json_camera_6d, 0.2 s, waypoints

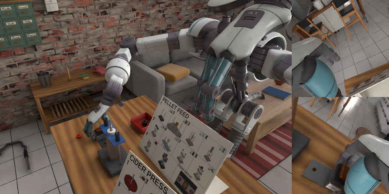R -253 196 1170, 3 87 50, -85 29 -45, 66, tips 21 15 153, 33 101 154, 9 101 154. L 156 -4 426, 3 86 51, 76 -35 54, 119, tips 21 14 152, 30 -130 154, 6 -130 154. Base. Camera 793, -3 -86 -51
{"right": {"position": [-0.253, 0.196, 1.170], "rotation": [0.533, 0.407, -0.742, -0.846, 0.292, -0.447], "gripper": 0.066, "thumb": [0.021, 0.015, 0.153], "index": [0.033, 0.101, 0.154], "middle": [0.009, 0.101, 0.154]}, "left": {"position": [0.156, -0.004, 0.426], "rotation": [-0.645, -0.371, 0.668, 0.763, -0.347, 0.545], "gripper": 0.119, "thumb": [0.021, 0.014, 0.152], "index": [0.030, -0.130, 0.154], "middle": [0.006, -0.130, 0.154]}, "base": [0.000, 0.000, 0.000]}

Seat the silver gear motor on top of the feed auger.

{"right": {"position": [-0.253, 0.201, 1.172], "rotation": [0.533, 0.406, -0.742, -0.846, 0.290, -0.448], "gripper": 0.066, "thumb": [0.021, 0.015, 0.153], "index": [0.033, 0.101, 0.154], "middle": [0.009, 0.101, 0.154]}, "left": {"position": [0.156, -0.004, 0.425], "rotation": [-0.646, -0.371, 0.667, 0.763, -0.347, 0.545], "gripper": 0.119, "thumb": [0.021, 0.014, 0.152], "index": [0.030, -0.130, 0.154], "middle": [0.006, -0.130, 0.154]}, "base": [0.000, 0.000, 0.000]}
